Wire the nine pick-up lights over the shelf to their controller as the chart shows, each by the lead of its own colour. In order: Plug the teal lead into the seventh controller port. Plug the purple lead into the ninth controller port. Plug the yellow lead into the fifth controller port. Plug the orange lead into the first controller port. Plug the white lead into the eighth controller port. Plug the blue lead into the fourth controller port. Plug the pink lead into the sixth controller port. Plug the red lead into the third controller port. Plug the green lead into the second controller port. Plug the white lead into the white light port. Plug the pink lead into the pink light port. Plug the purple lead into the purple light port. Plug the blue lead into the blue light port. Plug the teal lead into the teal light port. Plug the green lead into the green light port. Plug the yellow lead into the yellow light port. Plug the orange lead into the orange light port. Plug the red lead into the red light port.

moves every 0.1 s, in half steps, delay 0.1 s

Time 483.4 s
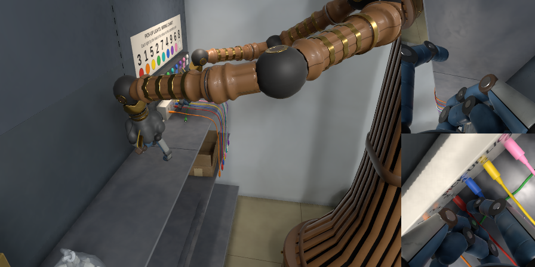C528 R465652609459591511588542479000t500527637i509501677m500476593r488502679e593588638 L453633471510592538430534437000t500470636i554500678m500523585r446500679e540547402

Lt500496492
hold
Lt500496490
Lt500496490
hold
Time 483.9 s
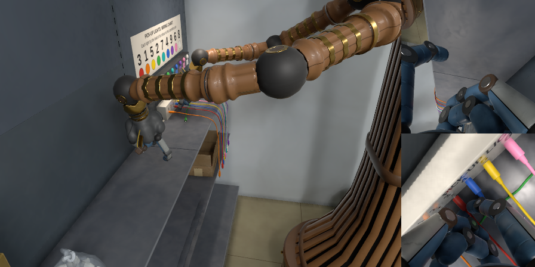C528 R465652609459591511588542479000t500527637i509501677m500476593r488502679e593588638 L453633471510592538430534437000t500470636i554500678m500523585r446500679e540547402

Lt500496492
hold
Lt500496490
Lt500496490
hold
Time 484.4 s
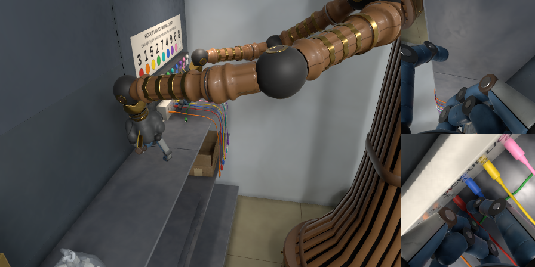C528 R465652609459591511588542479000t500527637i509501677m500476592r488502679e593588638 L453633471510592538430534437000t500471635i554500678m500523585r446500679e540547402

Lt500496492
R498496501499500504500
R494492502502500512500 Lt500496490
R491492503503500514500 Lt500496490
R488494507
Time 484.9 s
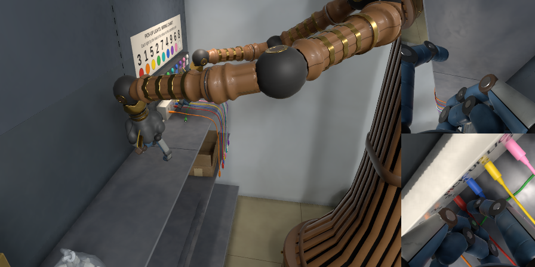C528 R465651609456589511587545479000t500527637i508503677m500476593r488503679e594589638 L453633471510592538430534437000t500470636i554500678m500523585r446500679e540547402

R486498507 Lt500496492
R484498504t500507485i491492495
R488498502i486489491 Lt500496490
R491496505t500507487i485489490 Lt500496490
R498498505t500507488i487490492
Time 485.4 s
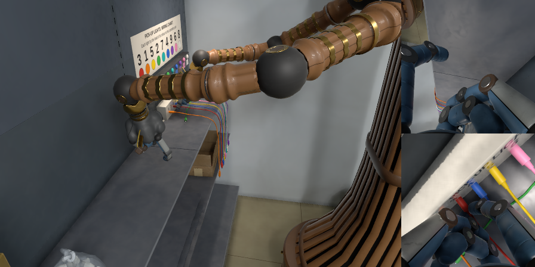C528 R463651609454588512586548479000t500527637i509505677m500476593r488506679e594589638 L453633471510592538430534437000t500470636i554500678m500523585r446500679e540547402

R504498501 Lt500496492
R510500498i488492492
R512500498 Lt500496490
R512500498 Lt500496490
R508498499
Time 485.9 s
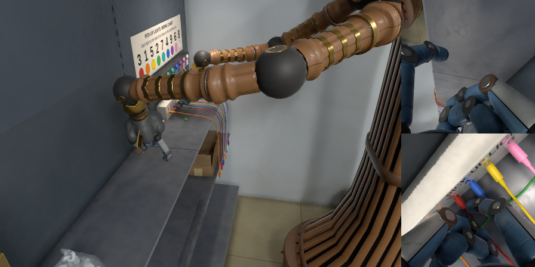C528 R464651609453588512585548479000t500528637i509499677m500476593r488500679e596591639 L452633472510592538430534437000t500470635i554500678m500523585r446500679e540547402

Lt500496492
hold
Lt500496490
Lt500496490
hold
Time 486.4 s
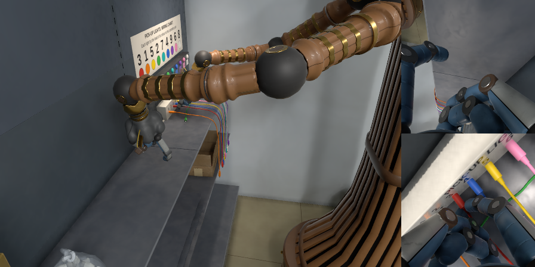C528 R465651609453588512585548479000t500528637i509497677m500476593r488499679e596591639 L453633471510592538430534437000t500470636i554500678m500523585r446500679e540547402

Lt500496492
hold
Lt500496490
Lt500496490
Rt500506488i507500501r493500501
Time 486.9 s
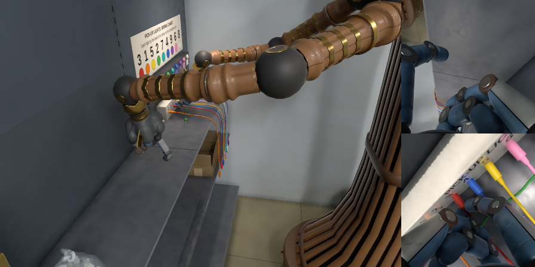C528 R465651609453588512585548479000t500528637i509497677m500476593r488498679e596591639 L453633471510592538430534437000t500470636i554500678m500523585r446500679e540547402

Rt500506487 Lt500496492
Rt500506486i507500501r493500501
Rt500507484i507501500r495500500 Lt500496490
Rt500507485i506502501r498501500 Lt500496490
Rt500507487i504502501r500501499
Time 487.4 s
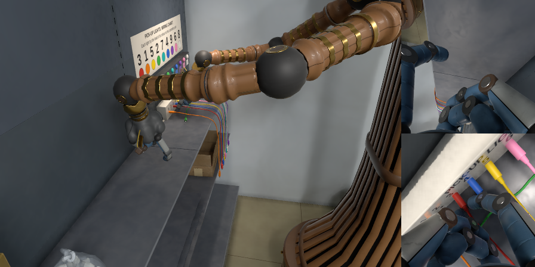C528 R465651609453588512585548479000t500527637i516497677m500476593r481498680e596591639 L453633471510592538430534437000t500470636i554500678m500523585r446500679e540547402

Rt500506488i505504503 Lt500496492
Ri507505504
Rt500507488i507505504 Lt500496490
Ri507504503 Lt500496490
Rt500507487i505501502
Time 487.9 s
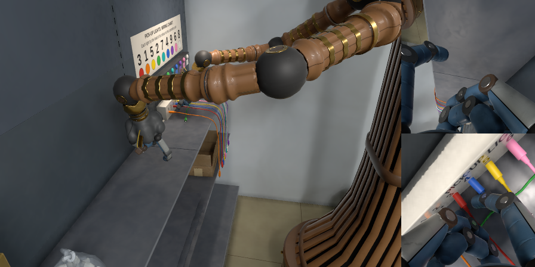C528 R465651609453588512585548479000t500528637i520501679m500476593r481499679e596591639 L453633471510592538430534437000t500470636i554500678m500523585r446500679e540547402

Ri504499501 Lt500496492
Rt500506485i502496500
Ri501494500 Lt500496490
Ri500493499 Lt500496490
Rt500507485i499496499
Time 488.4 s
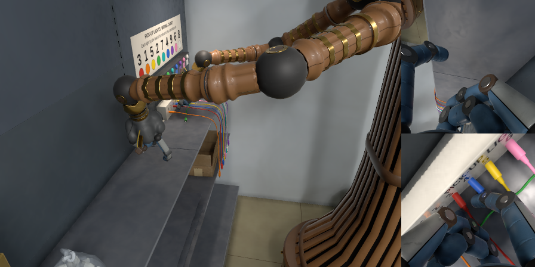C528 R465651609453588512585548479000t500528636i520497679m500476592r481499679e596591639 L453633471510592538430534437000t500470635i554500678m500523585r446500679e540547402

R508490499t500501497i500502500m500501502 Lt500499497m500500502
R520468497501500502500t500501498
R537450497503502503500t500501498 L507498512500496500500t500499497
R557440498504508505500t500501498m500500502 L511498536500492500500t500499497m500500502
R574438498507514508500 L516500562498486501500
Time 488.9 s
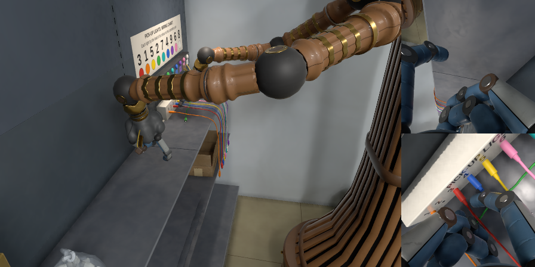C528 R469645608452587513584550479000t500526638i520498678m500477591r481499679e599591642 L453633472510592538430534437000t500471636i554500678m500523585r446500679e540547402

R587446500511520513500t500501498m500500502 L520504584498482501500t500499498e489500521
R594454502514524516500m500500502 L523506598498480501500e484496527
R597456503516526515500m500500502 L521504605500478500500t500499497e481500535
R592458502516526513500m500500502 L521506603500476500500e480498537
R584464501516524513500m500500502 L521506605500476500500e476500545
